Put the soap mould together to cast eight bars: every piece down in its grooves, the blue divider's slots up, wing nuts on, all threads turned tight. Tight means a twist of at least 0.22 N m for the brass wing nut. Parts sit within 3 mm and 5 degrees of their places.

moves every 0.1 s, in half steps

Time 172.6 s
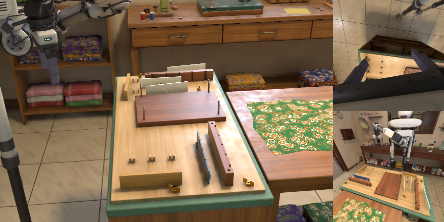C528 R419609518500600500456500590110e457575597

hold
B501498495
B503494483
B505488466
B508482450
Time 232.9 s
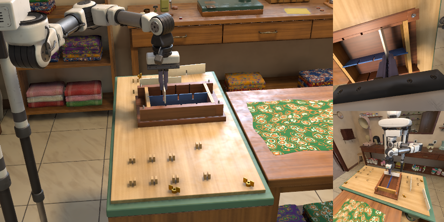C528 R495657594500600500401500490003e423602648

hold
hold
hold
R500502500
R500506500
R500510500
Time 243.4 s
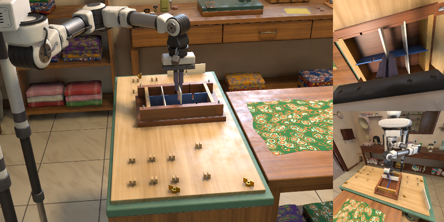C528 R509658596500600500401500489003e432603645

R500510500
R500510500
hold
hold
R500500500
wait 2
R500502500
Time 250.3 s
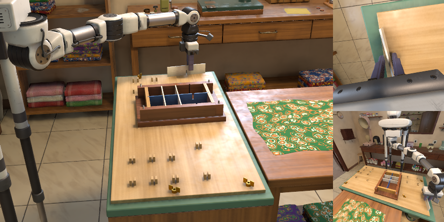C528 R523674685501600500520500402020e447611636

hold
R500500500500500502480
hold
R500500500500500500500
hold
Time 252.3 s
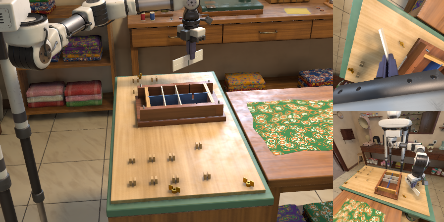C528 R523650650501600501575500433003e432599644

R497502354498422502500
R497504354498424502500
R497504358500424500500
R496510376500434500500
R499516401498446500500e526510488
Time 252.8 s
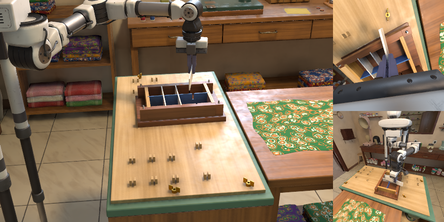C528 R522651615501600501600500492003e435596643

R500526433498462500500e517516492
R500532462500478500500
R498524484500490500500
hold
hold
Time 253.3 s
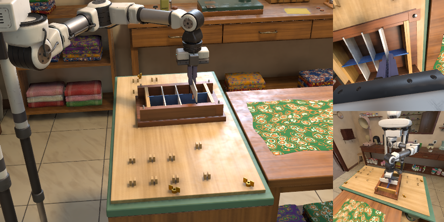C528 R521656605500600500599500511003e438599641

hold
R502500500
R502504500
R500508502
R500510502
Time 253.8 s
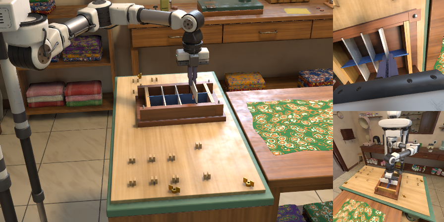C528 R521658605501600500599499511003e438600641

R500508502
R500508500
R500508500
R500506500
hold
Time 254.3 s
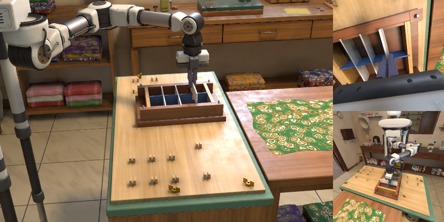C528 R522659606501600500599499511003e438601641

hold
R500500500
R500504500
R500508500
R500510500
R500510500
R500510500
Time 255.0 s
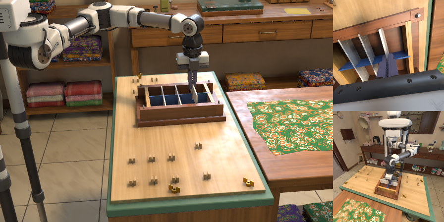C528 R522661606500600500599500511003e438602641

R500512500
R500512500
R500512500
R500510500
R500510500
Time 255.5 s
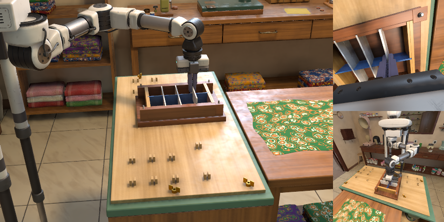C528 R522664606501600500599499511003e438603642

R500510500
R500512500
R500512500
R500512500
R500510500
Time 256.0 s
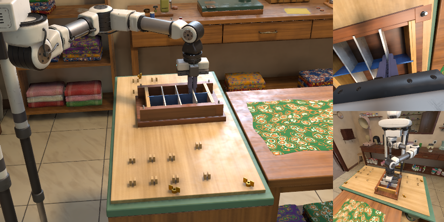C528 R522667606500600500599500511003e438604642

R500510500
R500510500
R500512500
hold
hold
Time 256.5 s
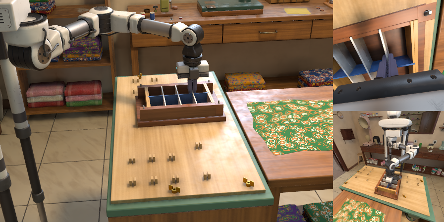C528 R522669606501600500599499511003e438606642

hold
R500502500500500500517
hold
hold
hold
hold
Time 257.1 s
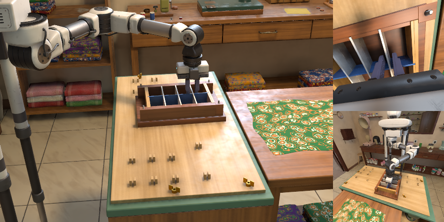C528 R522670606501600500599499511020e438606642

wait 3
R500482500
R500462502500502500500
R505440521500508500500
R511436546500516500500
R520450584500530500500
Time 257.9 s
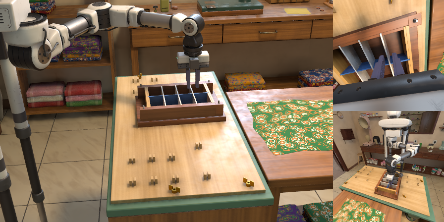C528 R523660610501600500600499505020e437601642

R528476613500542500500
R530498626500544500500
R529512616500542500500
R523530590500534500500
R517544563502524500500
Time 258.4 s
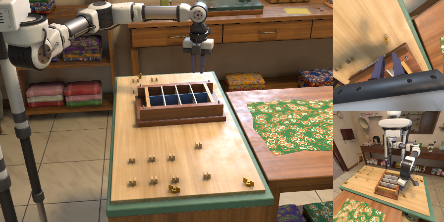C528 R529658635500600499596500474020e438602641

R509548536502514500500
R504540517
R501524504500502498500
hold
R500502500
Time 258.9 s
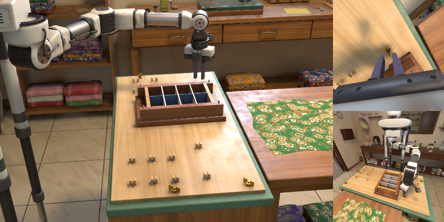C528 R530667642501600500594499465020e439606641

hold
hold
R500514500
R500528500500498500500
R500538500
R500538500500498500500
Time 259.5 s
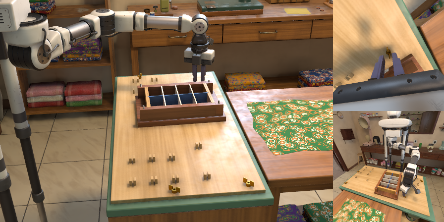C528 R530671642500600500594499466020e439608641

R500536500
R498530500
R500518500
hold
hold
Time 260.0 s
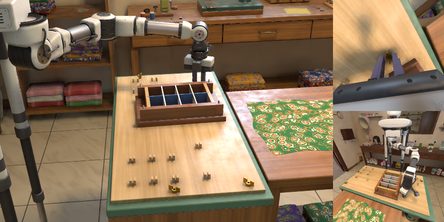C528 R530678642500600500594499466020e440611641

R500498498500500500480
hold
R500500500
hold
hold
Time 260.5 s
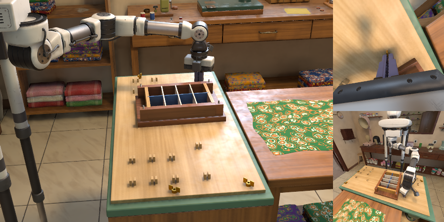C528 R530677642501600500594499466004e440611641

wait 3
R500484500
R500464500
R500434500
R503414496
R514402476500508500500
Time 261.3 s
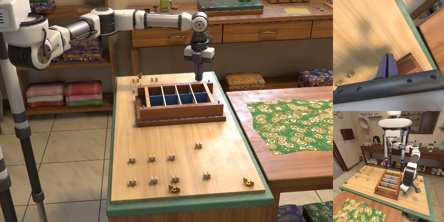C528 R530669642501600500594499466004e439605641

R525408451500518500500e525462481
R534444432500526500500
R537484431500526502500
R530512446500520502500
R519520466500512500500
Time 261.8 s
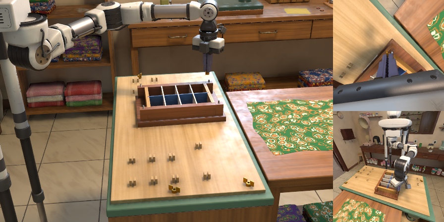C528 R538655627500600500586500450004e448600635

R506514485
hold
R500500500
hold
hold
R500504500
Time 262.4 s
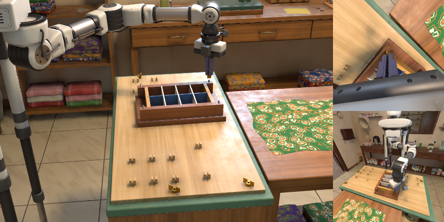C528 R539656626500600500585500448004e448601635

R500508500500502500500
R500510500
R500510500
R500508500
R500508500
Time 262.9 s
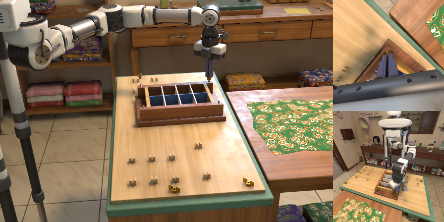C528 R539659626500600500585500447004e448602635

R500508500
R500510500
R500510500
R500506500
R500504500
hold
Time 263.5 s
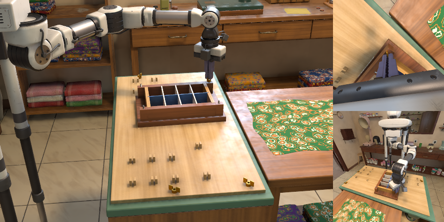C528 R539660626500600500585500447004e448603635

hold
R500504500500546500500
R500502500500592500500
R500502500500618500500
R500502500500620500500
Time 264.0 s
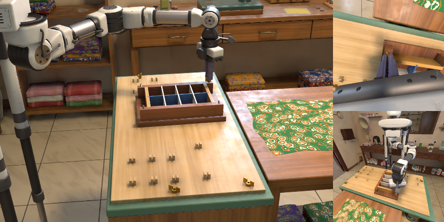C528 R539660626500600500540500408004e448603635

R500502500500622500500
R500502500500622500500
R500502500500620500500
R500502500498620500500
R500502500498620500500
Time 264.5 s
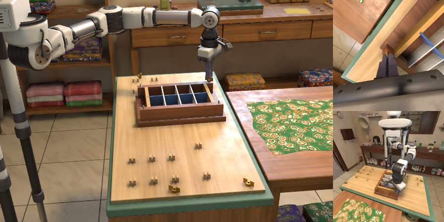C528 R539660626500600500440500420004e448603635

R500502500500612500500
R500502500500574500500
R500502500500532500500
hold
hold
R500502500500498500536
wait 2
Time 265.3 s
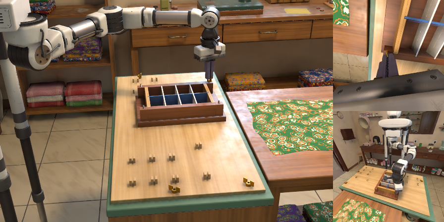C528 R539660626501600500412501453004e448604635

hold
hold
hold
hold
hold
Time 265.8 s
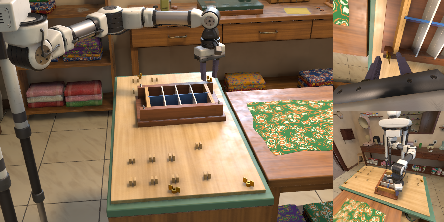C528 R539661626500600500412500453040e448604635

R500498498500498500500
R500498484500488500500
R502498470500476500500
R503498466500468500500
R502500472500468500500
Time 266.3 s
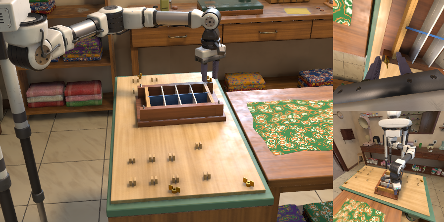C528 R539660621500600500420500441040e449603634

R492500473500468500500
R484500471498468500500
R483500479498468500500
R483500489500468500500e486510510
R473500506500466500500e475508519
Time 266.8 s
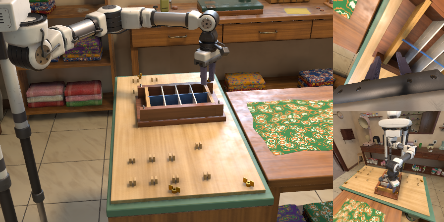C528 R536660616501600500439500421040e447604636

R463500521500466500500
R468502524500468502500
R487502520500468502500
R507502521500468500500
R516500529500466500500
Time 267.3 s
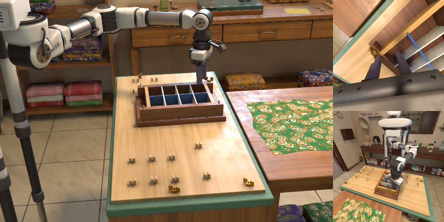C528 R531660620500600500462500408039e442604639

R520500527500466500500
R524500518500468500500
R540500502500468500500
R557500494500468500500
R552500492502468498500
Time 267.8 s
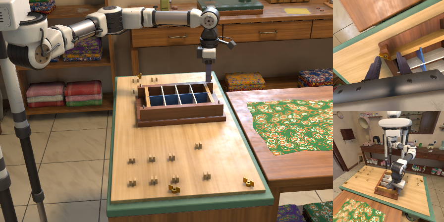C528 R538660624500600499490499401040e450604634

R534500487502468498500
R517500478500468498500
R513500470500468500500
R509500469500468500500
R500500476500468500500
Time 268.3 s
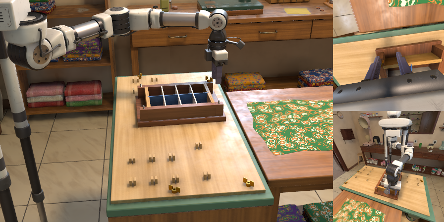C528 R545660618500600500521500402040e455603629

R476500482500468500500
R460500484500468500500
R463500490498468500500
R477500503498468500500
R487500518500468500500
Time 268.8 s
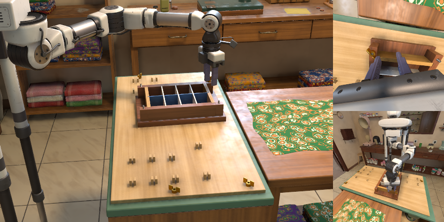C528 R539660615501600500545499411039e449603634

R487502530500468502500
R491500531500468502500
R502500531500466500500
R523500536500466500500
R536502542500470500500
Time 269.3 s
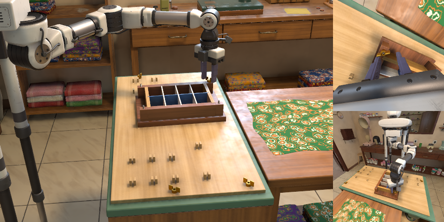C528 R539660623501600499571499429039e449603634

R530502533502480500500
hold
R502498500
hold
hold
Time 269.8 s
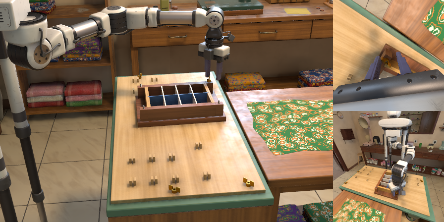C528 R543660627500600500577500436040e452603632

R508502503500488500500
R517500507500476500500
R528500500500468500500
R534500491500468500500
R526500486500468500500
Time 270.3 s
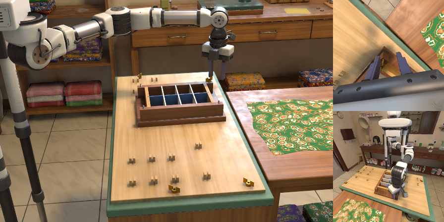C528 R546661627500600500586500449040e457603628

R516500484500468498500
R500500472500466498500
R490500458500466500500
R485500463498468500500
R485500482500468500500
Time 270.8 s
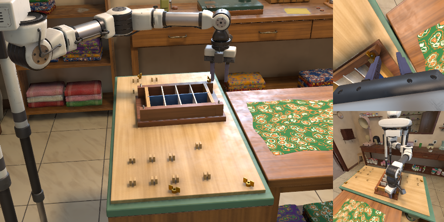C528 R548661620501600500598499478040e457603627

R475500502500468500500
R468502509500468500500
R472502514498468500500
R479500519500466502500
R486500538500466502500
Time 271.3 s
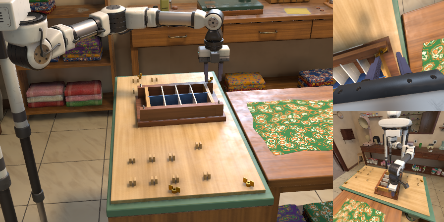C528 R542661622501600500600499507039e451603633

R490500555500468502500
R494500556500468500500
R502500539500468500500
R517500523500468500500
R527500520500468500500
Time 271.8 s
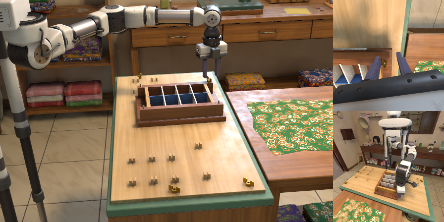C528 R541661632501600499595500532040e451603633

R526500514502468500500
R522502503502468500500
R523500483500468500500
R525500467500468498500
R519500466500468498500
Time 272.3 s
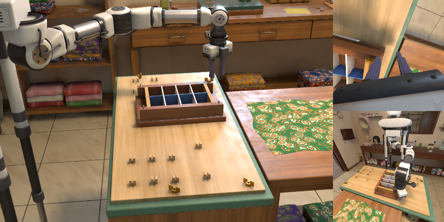C528 R547661631500600500580500560040e457603627

R506500475500468500500
R487500482500468500500
R475500478500468500500e472504524
R472500484500468500500
R475502492498470500500
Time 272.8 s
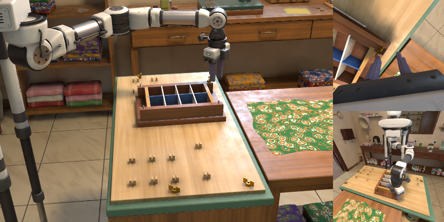C528 R545661626501600500560500580040e454603630

R475500508500480500500
R472500514
R475500504500498502500
R483500493
R491500491
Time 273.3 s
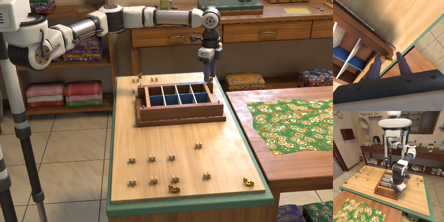C528 R539661626501600500552500585040e449603635

hold
hold
R500500500500500500461
hold
hold
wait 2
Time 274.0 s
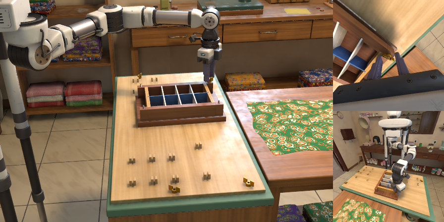C528 R539661626500600500552500585027e448602635

hold
hold
hold
hold
hold
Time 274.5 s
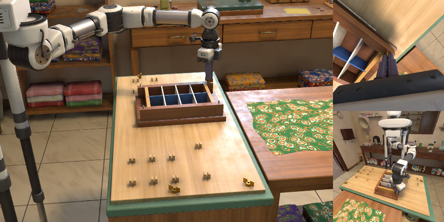C528 R539661626500600500553500585004e448602635

R500500500500544500500
R500500500500588500500
R500500500500610500500
R500500500500612500500
R500500500500612500500
